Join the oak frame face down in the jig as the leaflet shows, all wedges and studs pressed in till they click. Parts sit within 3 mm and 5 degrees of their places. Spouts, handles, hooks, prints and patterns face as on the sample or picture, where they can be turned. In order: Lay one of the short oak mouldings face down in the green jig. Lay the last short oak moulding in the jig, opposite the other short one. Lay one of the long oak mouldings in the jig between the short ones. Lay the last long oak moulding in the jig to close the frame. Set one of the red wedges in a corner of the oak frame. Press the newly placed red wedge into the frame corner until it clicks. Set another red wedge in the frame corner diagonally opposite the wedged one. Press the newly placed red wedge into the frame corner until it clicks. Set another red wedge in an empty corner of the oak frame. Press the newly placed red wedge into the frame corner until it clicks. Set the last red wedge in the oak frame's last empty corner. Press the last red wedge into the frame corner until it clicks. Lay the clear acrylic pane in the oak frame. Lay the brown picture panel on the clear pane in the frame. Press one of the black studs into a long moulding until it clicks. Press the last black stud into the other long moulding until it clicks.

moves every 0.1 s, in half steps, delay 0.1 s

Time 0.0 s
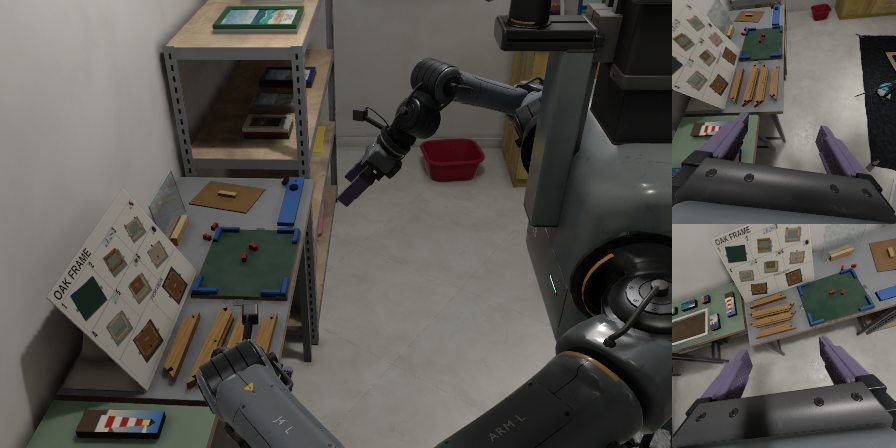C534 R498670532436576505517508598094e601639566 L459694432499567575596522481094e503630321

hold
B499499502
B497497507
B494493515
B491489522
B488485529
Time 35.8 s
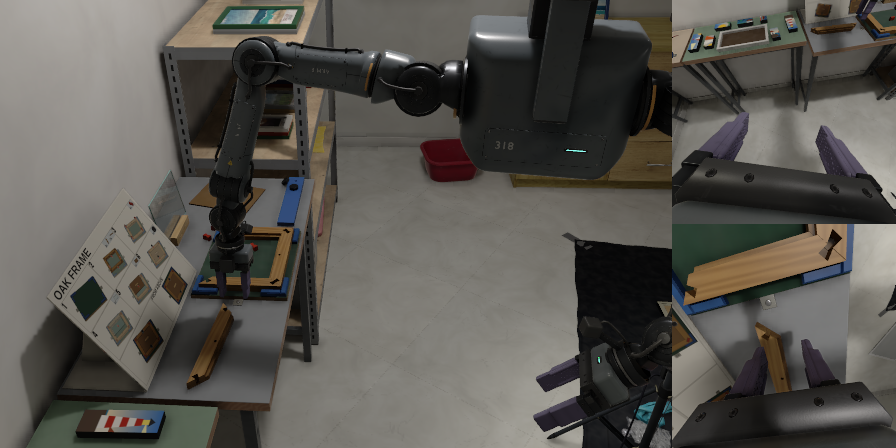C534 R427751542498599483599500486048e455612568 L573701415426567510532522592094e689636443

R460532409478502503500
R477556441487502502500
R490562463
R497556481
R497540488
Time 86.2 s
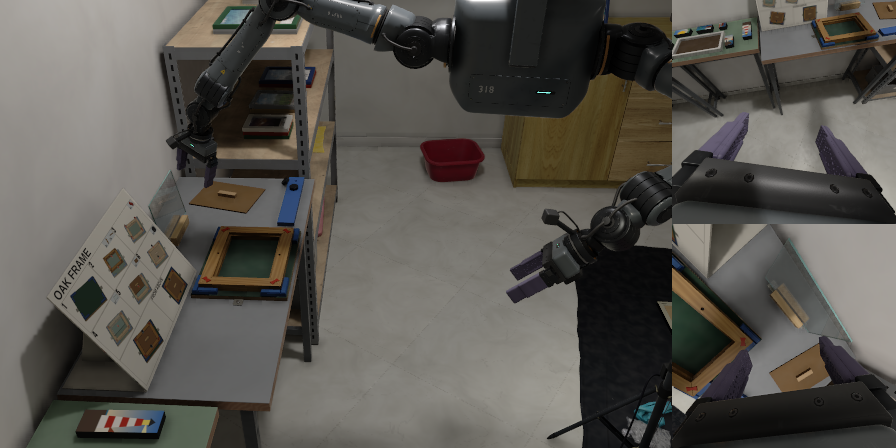C534 R391718639473596509418472549094e463596636 L579701489426567510532522592094e695636517

R483472504508450504500
R485480503506458506500
R487498502505472504500
R488514501503486501500
R493514500
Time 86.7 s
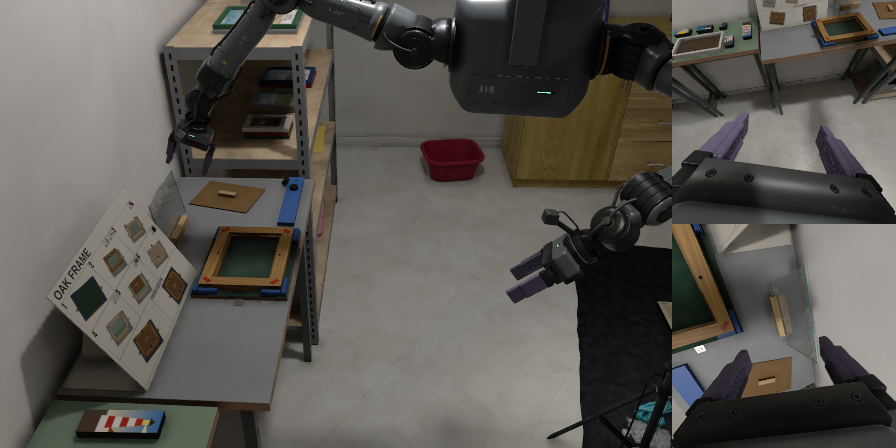C534 R386712640466594503406466509094e463592634 L579701489426567510532522592094e695636517

hold
hold
hold
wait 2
R486516500
R468534502
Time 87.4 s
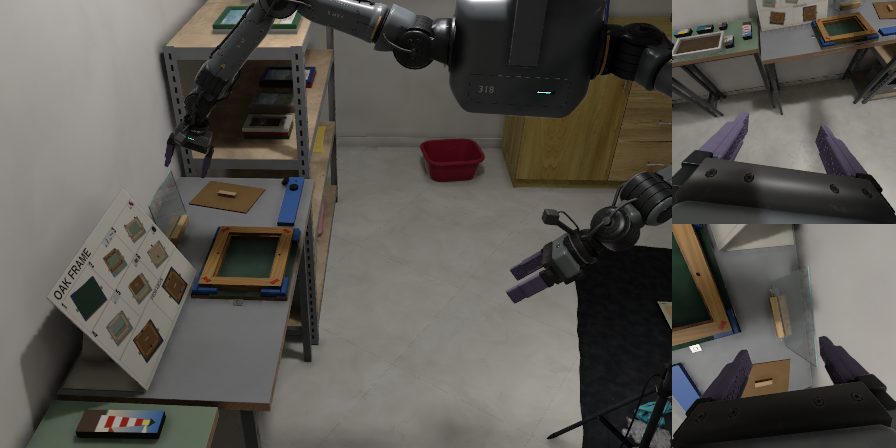C534 R385714640466594503406466507094e462596634 L579701489426567510532522592094e695636517

R453550502
R443558502
R453554502
R469542504499500503500
R479534502
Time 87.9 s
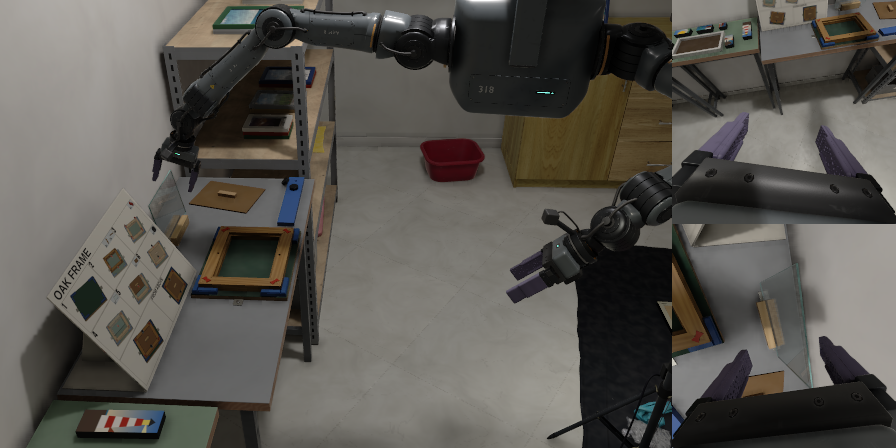C534 R373728640467594503406467507094e459618635 L579701488426567510532522592094e695636517

R486532500
R493520500
hold
hold
R500500500500500500460
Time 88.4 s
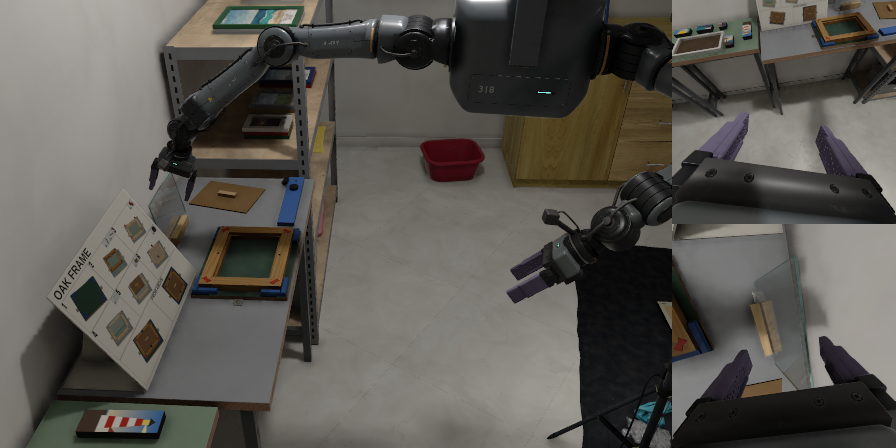C534 R370733641466594502406466507094e459625636 L579701489426567510532522592094e695636517

R500500500500500500460
R500500500500500500460
R500500500500500500460
R500500500500500500460
R500500500500500500460
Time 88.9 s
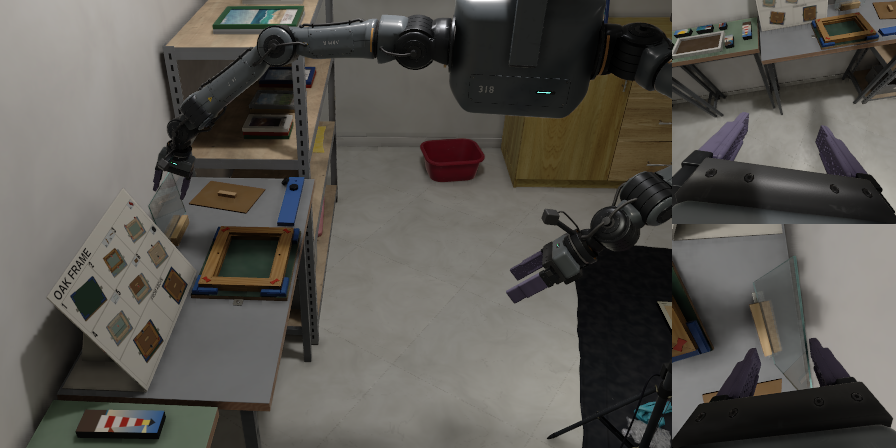C534 R370733641466594502406466507055e459625636 L579701489426567510532522592094e695636517

R500500500500500500460
R500500500500500500464
hold
hold
hold
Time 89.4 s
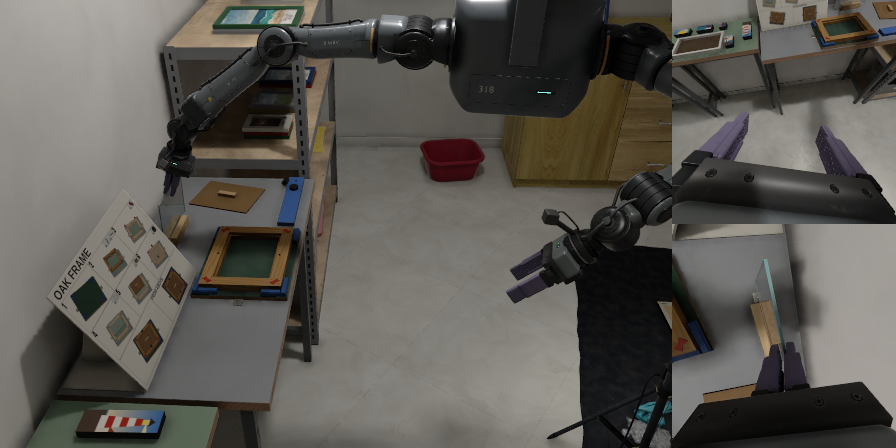C534 R370733641466594502406466507009e459625636 L579701489426567510532522592094e695636517

hold
R494492502
R494486502
R493480500
R493478500
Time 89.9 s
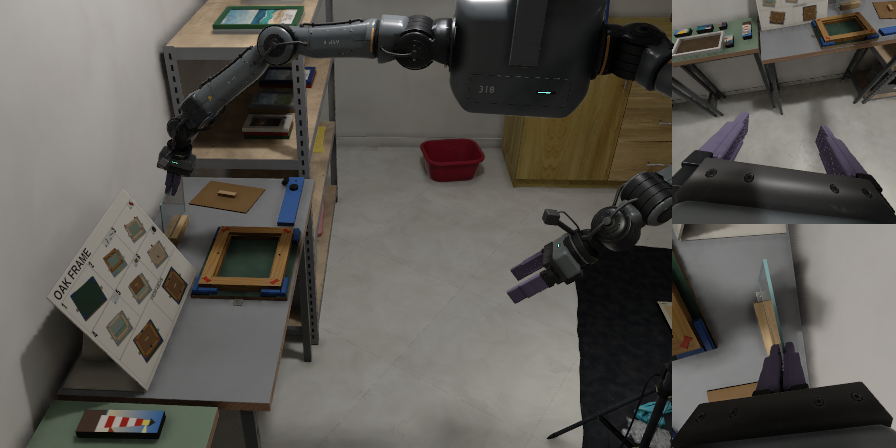C534 R371732641468595502406468507007e459622635 L579701489426567510532522592094e695636517

R497482499
R504486499
R509488499
R513490498
R521488498
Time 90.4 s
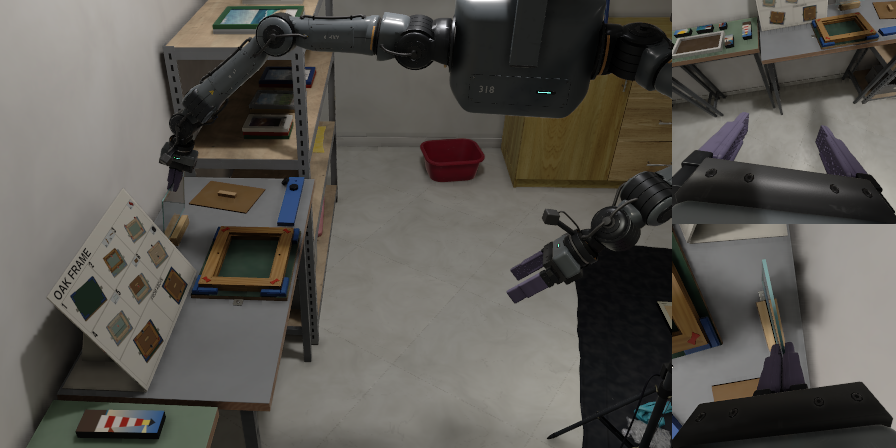C534 R374729640468595502406468507005e459617635 L579701489426567510532522592094e695636517

R532488498
R535472498
R534454497
R529452497e513438501
R523462499
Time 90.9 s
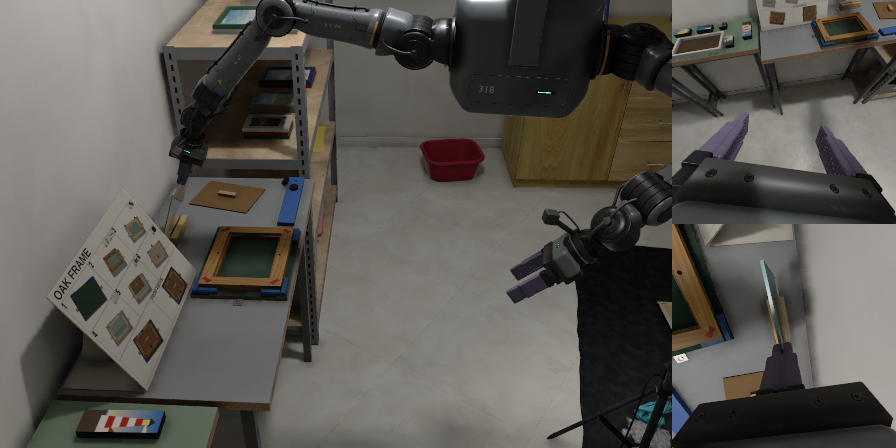C534 R382721640465594502407465507002e461600634 L579701489426567510532522592094e695636517

R514480500
hold
R500500500
hold
hold
B494502500
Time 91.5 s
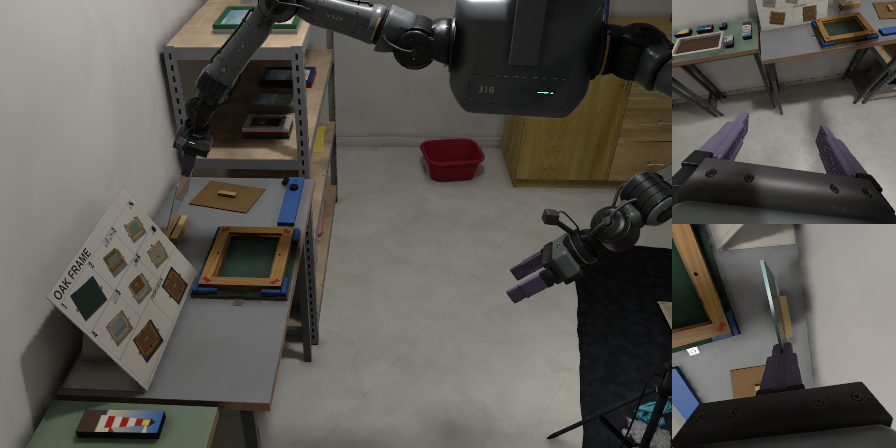C534 R385717640466594502406466507002e462596634 L579701489426567510532522592094e695636517

B483506500
B471509500
R503502505 B461513500
B452516500
B445518500
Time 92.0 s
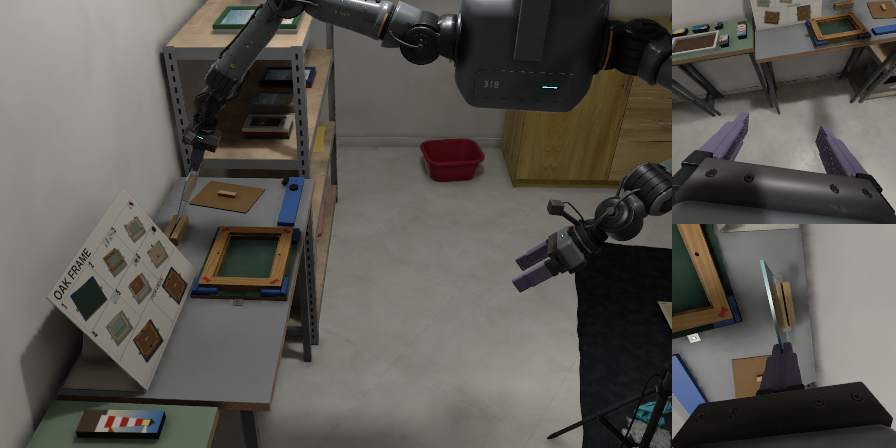C534 R391717650466594503406466507002e468596644 L585701499426567510532522592094e701636527

B441518499
B440519499
B441519500
B444518500
B450516500
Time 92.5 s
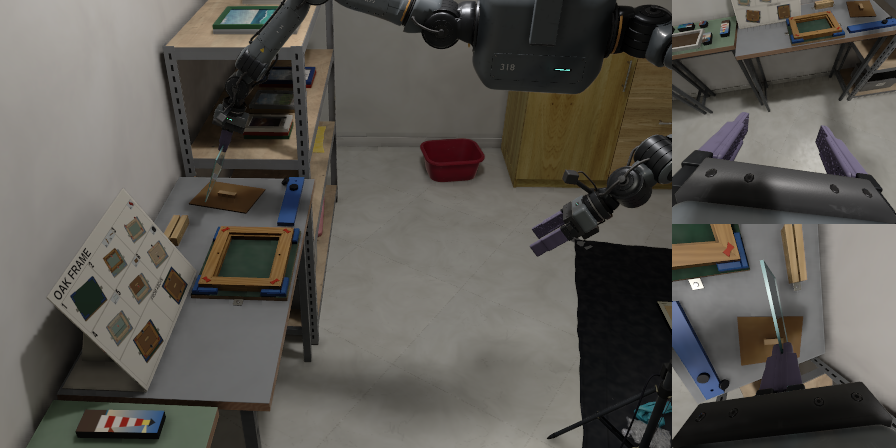C534 R410717682466594503406466507002e488596679 L604701531426567510532522592094e721636562

B459513500
B469510500
B480506500
B492502500
hold
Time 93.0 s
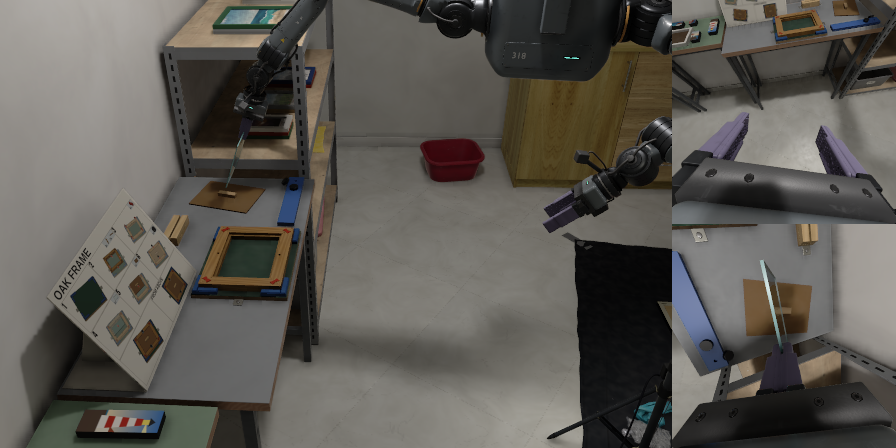C534 R419717699466594503406466507002e496596693 L613701548426567510532522592094e729636575

hold
hold
hold
hold
hold
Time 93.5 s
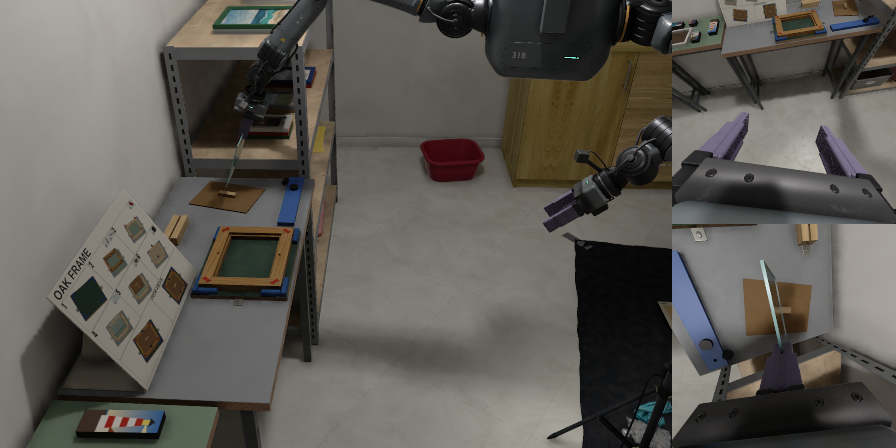C534 R419717698466594503406466507002e496596692 L613701547426567510532522592094e729636575

R507500488499512496500
R514502474498526489500
R523504458496538483500
R529506447494548477500
R532506440492554477500
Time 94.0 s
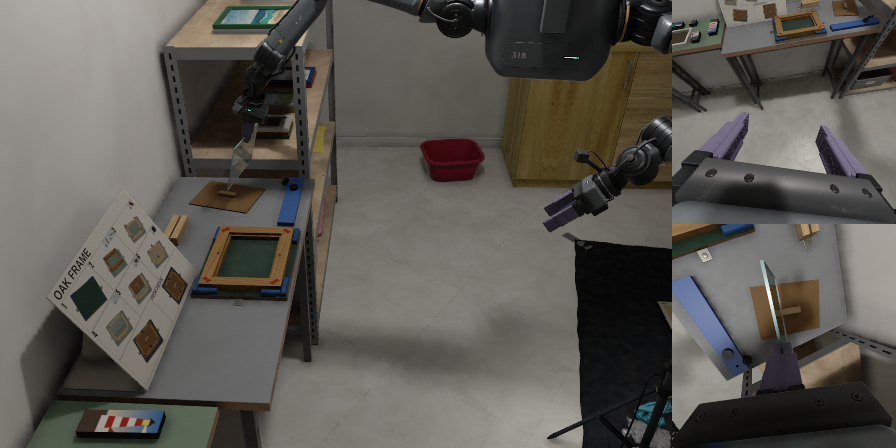C534 R423718690479597507409478534002e495598691 L613701547426567510532522592094e729636575

R531506438490556478500
R531506438487556480500
R531506435485556481500
R529506435482554483500
R527506433480554485500
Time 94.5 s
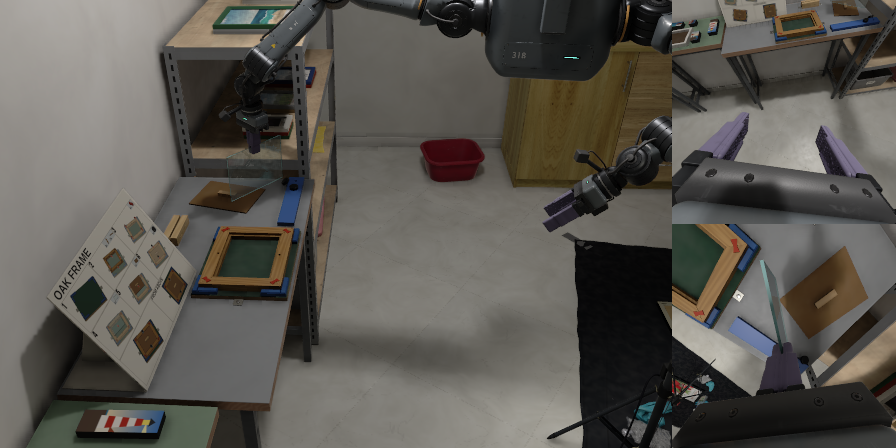C534 R432720672500600499437501578002e493605691 L613701547426567510532522592094e729636575

R527504433478554486500
R526504432476556490500
R525504433476556492500
R525506433477556494500
R522506432476556497500
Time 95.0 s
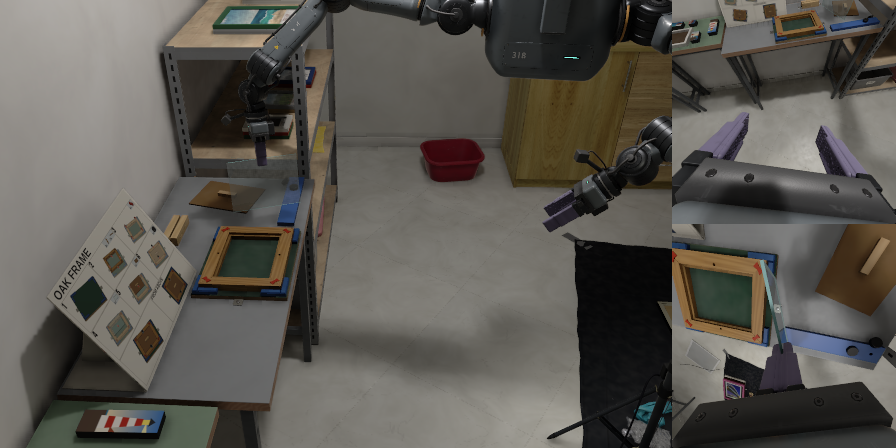C534 R438721655504598478481522596002e494607695 L613701547426567510532522592094e729636575

R519508432474556501500
R520510433473556503500
R520512433473556503500
R519514434476556507500
R517514436478554510500
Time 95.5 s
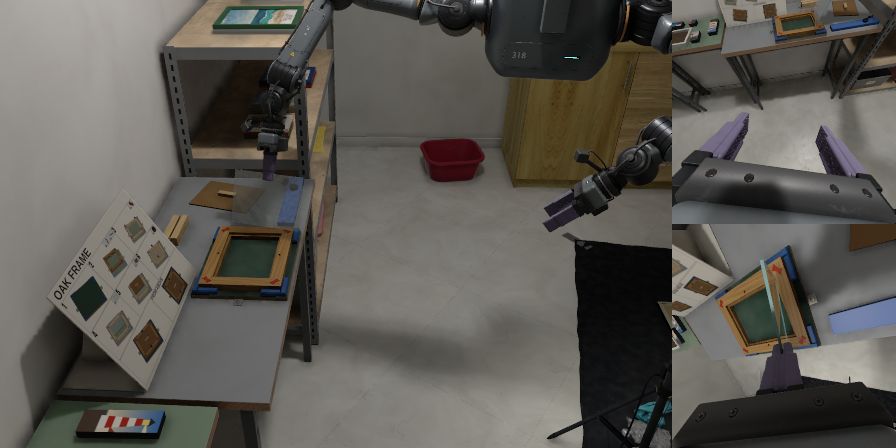C534 R444724637485589458530545584002e495607701 L613701547426567510532522592094e729636575

R516516438477554513500
R516516441478556515500
R516516441481556515500
R514516442483556518500
R512516443486556522500
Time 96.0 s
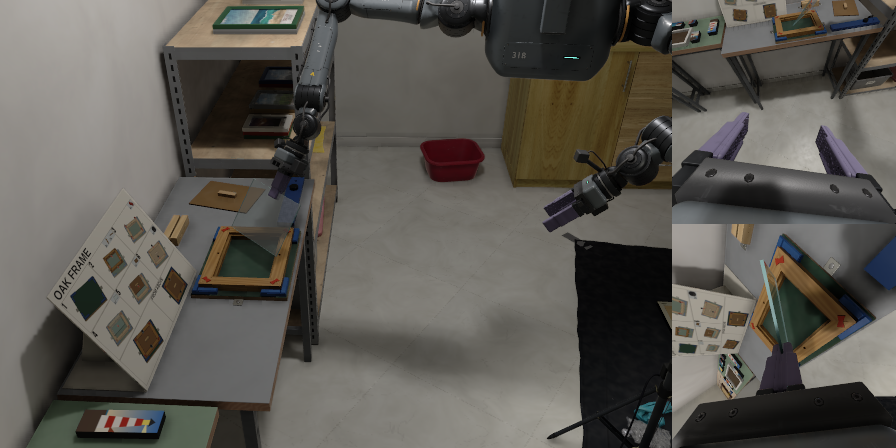C534 R449729619447575460560566545002e493618696 L613701547426567510532522592094e729636575

R515516444488556522500
R517516447491556523500
R516514448492556524500
R515512451495554525500
R515512454500550524500
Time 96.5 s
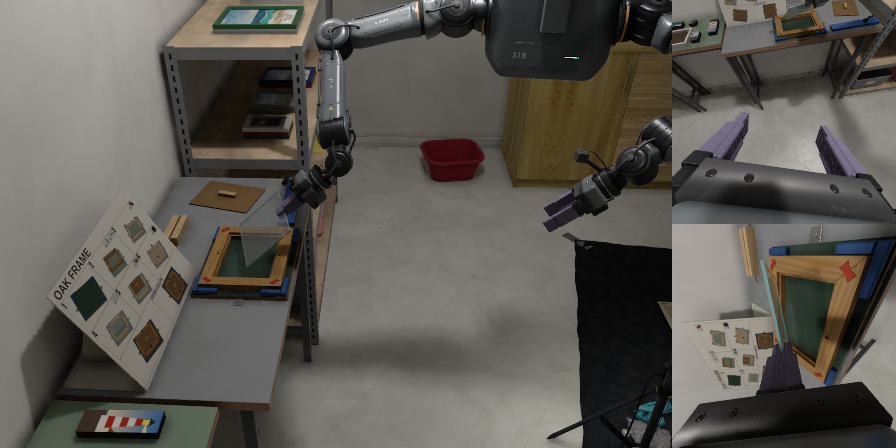C534 R453733605421560486559580510002e493637681 L613701547426567510532522592094e729636575

R509512467502538518500
R502514484502524511500
hold
hold
R498500501500500500500
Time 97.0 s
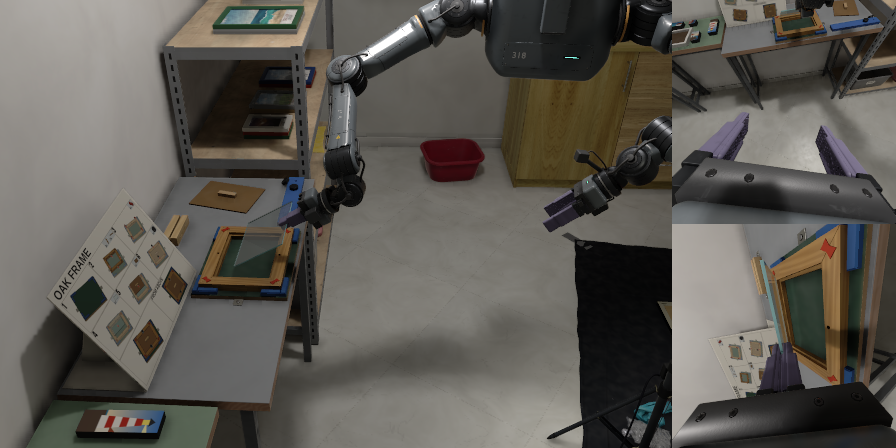C534 R455735599414550506550587496002e501657663 L613701547426567510532522592094e729636575

hold
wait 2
R497514499503502501500
R494528499506502501500
R497534495506500501500
R496532498506500501500
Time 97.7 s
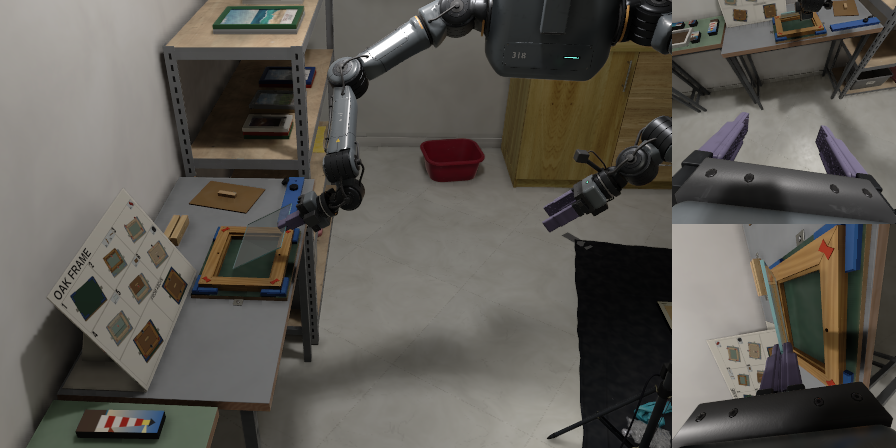C534 R454739599414550509550587498002e503659660 L613701547426567510532522592094e729636575

R497524499
R500516500502498499500
R499508498
R499504496
R502506499496500501500
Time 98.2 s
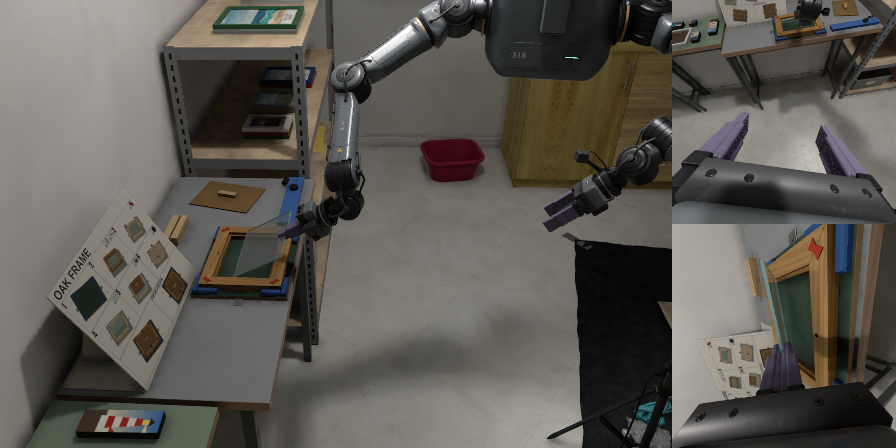C534 R453744599414550509550587500002e504660658 L613701547426567510532522592094e729636575

R501510504490500499500
R501506504493500500500
hold
hold
hold
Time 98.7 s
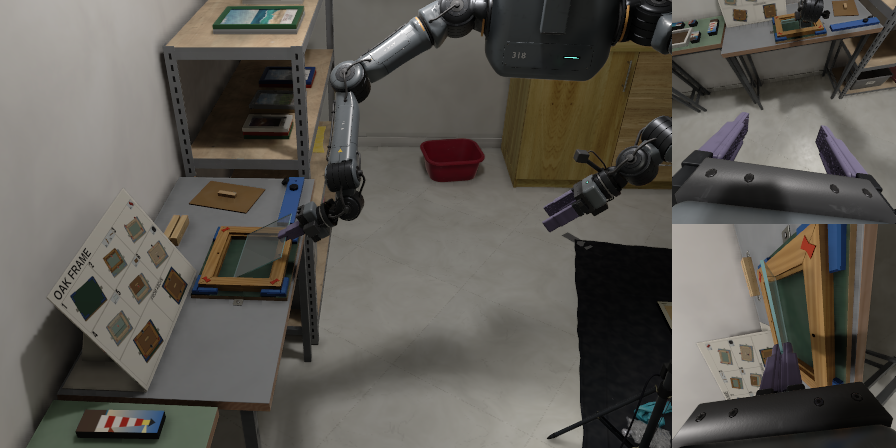C534 R453746599414550507550587496002e504659659 L613701547426567510532522592094e729636575

R499500503500500500540
R498500501500500500540
R500500500500500500540
R500500500500500500540
R500500500500500500540
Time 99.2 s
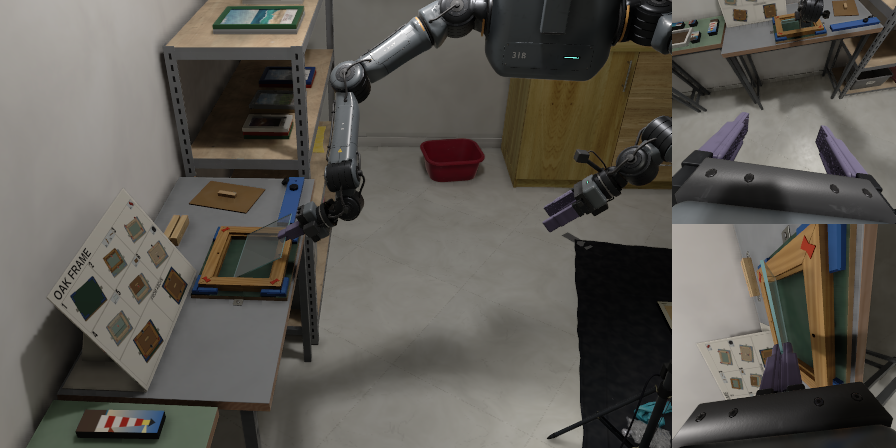C534 R453746599414550507550587496004e504660659 L613701547426567510532522592094e729636575

R500500500500500500540
R500500500500500500540
R500500500500500500540
R500500500500500500533
hold
